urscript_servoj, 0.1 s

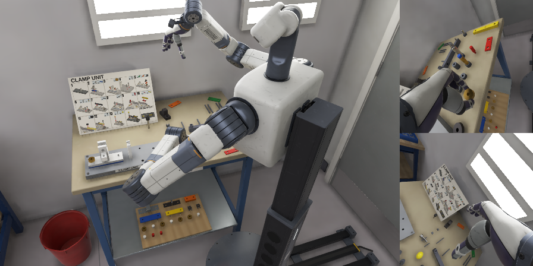R joints 79 15 -43 96 41 -115 49, 592 -73 462, 0 0 -100, 100 0 0, 96, tips 15 -12 123, 21 106 124, 4 106 125, -13 107 122, -28 104 102. L joints 36 40 -72 112 52 -50 -11, 387 35 41, 0 0 -100, -26 97 0, 13, tips 15 -27 124, 16 -64 126, 7 -45 63, -10 -43 56, -22 -42 51. Torso joints 835. Base. Camera -319 777 1015, 51 -58 -63, -74 -67 2
servoj([1.3727, 0.2683, -0.7473, 1.6775, 0.7214, -2.0129, 0.8514]) # right
rq_move(0) # right
set_thumb([0.015, -0.012, 0.123]) # right
set_index([0.021, 0.106, 0.124]) # right
set_middle([0.004, 0.106, 0.125]) # right
set_ring([-0.013, 0.107, 0.122]) # right
set_little([-0.028, 0.104, 0.102]) # right
servoj([0.6197, 0.6930, -1.2504, 1.9554, 0.9111, -0.8751, -0.1870]) # left
rq_move(221) # left
set_thumb([0.015, -0.027, 0.124]) # left
set_index([0.016, -0.064, 0.126]) # left
set_middle([0.007, -0.045, 0.063]) # left
set_ring([-0.010, -0.043, 0.056]) # left
set_little([-0.022, -0.042, 0.051]) # left
set_torso([0.835])
set_base([0.000, 0.000, 0.0000])

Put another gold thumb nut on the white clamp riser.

servoj([0.6517, 0.7119, -1.2312, 1.9985, 0.9441, -0.9143, -0.1725]) # left
rq_move(255) # left
set_thumb([0.016, -0.037, 0.121]) # left
set_index([0.017, -0.052, 0.122]) # left
set_ring([-0.011, -0.043, 0.056]) # left
set_little([-0.021, -0.041, 0.051]) # left
set_base([0.000, 0.000, -0.0001])
